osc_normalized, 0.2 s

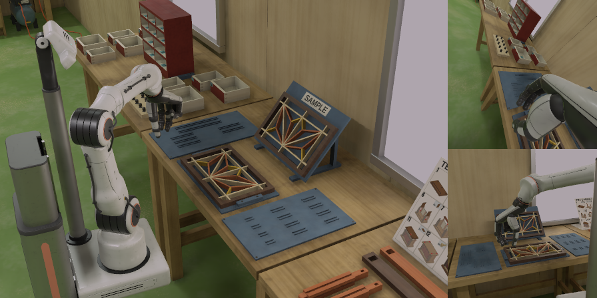R 313 375 157, -2 -4 -100, 63 78 -5, 36, tips 21 38 176, 34 95 178, 9 95 178, -14 57 94, -30 55 84. Base. Camera -160 -1535 1233, 30 80 -51, 93 -36 -2

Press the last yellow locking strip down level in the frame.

[-0.028, 0.015, 0.002, 0.000, 0.000, 0.000, 0.48, 0.000, 0.000, 0.000, 0.000, 0.000, 0.000, 0.000, 0.000, 0.000, 0.000, 0.000, 0.000, 0.000, 0.000, 0.000, 0.000, 0.000, 0.000]
